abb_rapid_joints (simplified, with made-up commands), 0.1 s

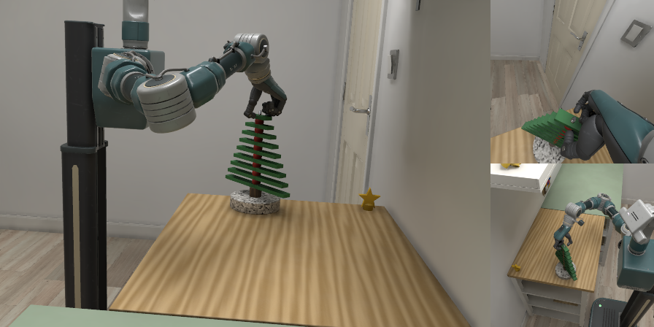R joints 77 61 -57 126 96 -72 27, 415 -78 248, -19 19 -96, 73 68 -1, 23, tips 17 21 106, 17 73 108, 7 44 73, -10 41 63, -22 39 58. Torso joints 627. Base. Camera 439 -1417 409, -4 98 -21, 100 5 5
MoveAbsJ [77.2,61.1,-57.4,126.3,96.1,-71.6,27.1], v10, fine, tool0;
g_MoveTo 22.6;
Set_thumb [16.6,20.5,106.4];
Set_index [16.5,72.6,107.7];
Set_middle [6.6,43.7,73.0];
Set_ring [-9.9,41.5,63.1];
Set_little [-21.6,38.6,57.7];
Set_torso [626.7];
Set_base [0.0,0.0,0.0];

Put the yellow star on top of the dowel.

MoveAbsJ [79.6,60.4,-55.8,123.9,98.9,-74.4,26.4], v100, fine, tool0;
g_MoveTo 32.1;
Set_thumb [15.7,14.2,108.4];
Set_index [15.6,78.9,108.7];
Set_middle [6.6,43.9,73.4];
Set_ring [-9.9,41.5,64.7];
Set_little [-21.5,38.9,59.1];
Set_base [0.0,-0.1,0.0];
